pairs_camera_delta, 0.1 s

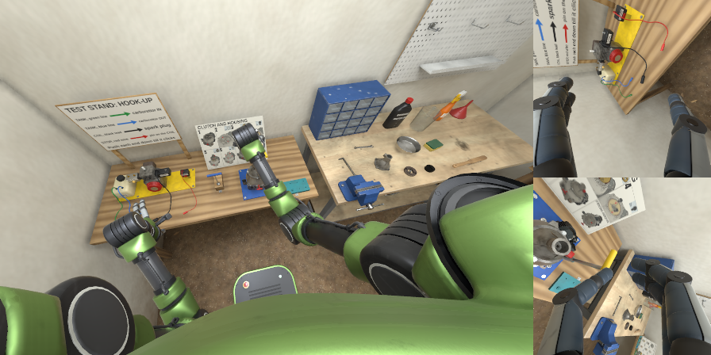R -33 -153 844, 24 -34 91, 19 -90 -39, 26, tips 0 -22 145, 12 21 146, -12 21 147. L -458 162 706, -46 -17 87, 39 84 38, 126, tips 0 75 145, 12 -74 147, -12 -74 147. Base. Head -12 58. Camera 1834, 0 -53 -85

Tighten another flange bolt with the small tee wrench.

R: position x=+11 y=+6 z=-5 rotation rx=+0.5 ry=-16.9 rz=-28.3 grip=+1 thumb thumb_x=+0 thumb_y=+0 thumb_z=+0 index index_x=+0 index_y=+0 index_z=+0 middle middle_x=+0 middle_y=+1 middle_z=+0 | L: position x=+1 y=+0 z=+0 | base forward=+0 left=+0 turn_left=+0.0
